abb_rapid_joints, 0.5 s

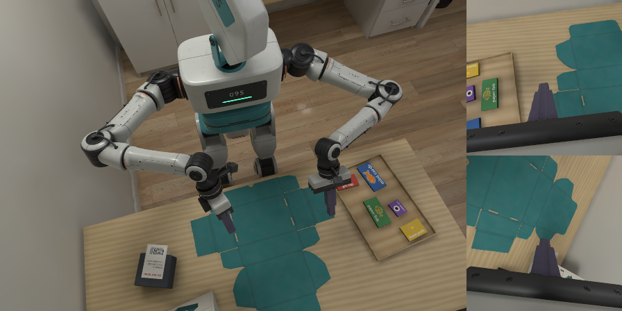R joints 108 38 -94 107 -98 74 -40, 544 -103 250, 48 16 -87, 81 31 50, 0. L joints 72 57 -76 121 -130 81 69, 528 250 123, 56 5 -83, 10 -99 1, 0. Torso joints 348. Base. Camera 744 -63 1174, -43 1 -90, 18 98 -7
T_ROB_R: MoveAbsJ [108.4,37.9,-93.8,106.6,-97.5,74.0,-39.5], vmax, fine, tool0;
T_ROB_R: g_MoveTo 0.0;
T_ROB_L: MoveAbsJ [72.1,57.5,-75.8,120.7,-130.0,80.6,69.4], vmax, fine, tool0;
T_ROB_L: g_MoveTo 0.0;
Set_torso [347.8];
Set_base [0.0,0.0,0.0];

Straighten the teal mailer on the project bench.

T_ROB_R: MoveAbsJ [97.2,47.3,-94.8,116.2,-117.6,65.6,4.6], vmax, fine, tool0;
T_ROB_L: MoveAbsJ [69.6,55.1,-77.2,117.4,-133.5,78.2,69.9], vmax, fine, tool0;
